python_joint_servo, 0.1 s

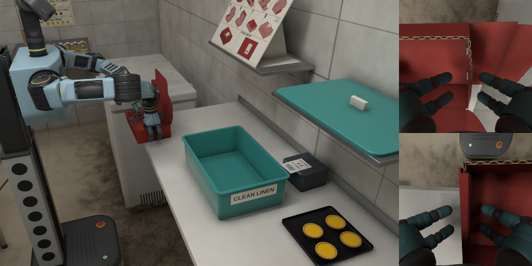R joints 97 27 -117 101 90 -70 -20, 442 -104 858, 0 -9 -100, -3 100 -9, 42, tips 19 -27 112, 19 31 116, -19 30 115, -19 -27 112. L joints 60 44 -77 124 -134 87 166, 445 114 892, 38 -3 -92, -1 100 -3, 39, tips 19 28 112, 19 -27 112, -19 -27 112, -19 28 112. Torso joints 697. Base. Camera 209 -1389 1602, 29 83 -48, 94 -34 -1
right.servo_j([1.700, 0.472, -2.048, 1.759, 1.579, -1.221, -0.342])
right.gripper.move(0.042)
right.move_thumb(0.019, -0.027, 0.112)
right.move_index(0.019, 0.031, 0.116)
right.move_middle(-0.019, 0.030, 0.115)
right.move_ring(-0.019, -0.027, 0.112)
left.servo_j([1.051, 0.774, -1.344, 2.161, -2.333, 1.527, 2.905])
left.gripper.move(0.039)
left.move_thumb(0.019, 0.028, 0.112)
left.move_index(0.019, -0.027, 0.112)
left.move_middle(-0.019, -0.027, 0.112)
left.move_ring(-0.019, 0.028, 0.112)
torso.move(0.697)
base.move(0.000, 0.000, 0.000)

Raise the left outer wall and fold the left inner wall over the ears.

right.servo_j([1.698, 0.467, -2.047, 1.757, 1.578, -1.221, -0.338])
right.gripper.move(0.041)
right.move_index(0.019, 0.029, 0.112)
right.move_middle(-0.019, 0.029, 0.112)
right.move_ring(-0.019, -0.028, 0.112)
left.servo_j([1.068, 0.892, -1.170, 2.124, -1.911, 1.525, 2.746])
left.gripper.move(0.041)
left.move_thumb(0.019, 0.029, 0.113)
left.move_index(0.019, -0.028, 0.112)
left.move_middle(-0.019, -0.029, 0.113)
left.move_ring(-0.019, 0.029, 0.113)
